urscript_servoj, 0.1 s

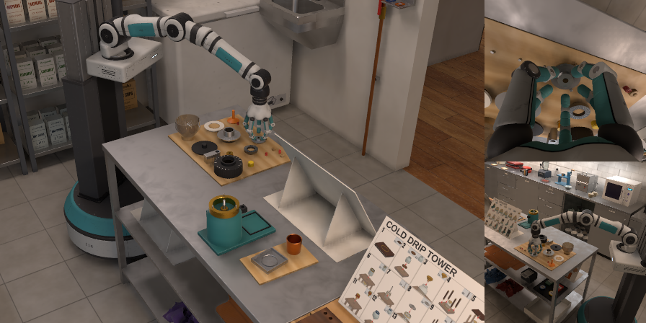R joints 4 69 47 0 64 63, 784 -45 820, 0 0 -100, 39 -92 0, 45, tips 0 -30 147, 28 -9 147, 18 25 146, -18 25 146, -30 -10 146. Torso joints 662. Base. Camera 1697 -2130 2146, -36 76 -54, 90 43 1
servoj([0.0623, 1.2084, 0.8211, -0.0039, 1.1107, 1.1072])
rq_move(182)
set_thumb([0.000, -0.030, 0.147])
set_index([0.028, -0.009, 0.147])
set_middle([0.018, 0.025, 0.146])
set_ring([-0.018, 0.025, 0.146])
set_little([-0.030, -0.010, 0.146])
set_torso([0.662])
set_base([0.000, 0.000, 0.0000])

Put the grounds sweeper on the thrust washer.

servoj([0.0622, 1.2263, 0.8140, -0.0039, 1.0984, 1.1073])
rq_move(185)
set_thumb([0.000, -0.029, 0.147])
set_index([0.028, -0.010, 0.147])
set_ring([-0.017, 0.024, 0.146])
set_little([-0.029, -0.010, 0.146])
set_base([0.000, 0.000, 0.0001])
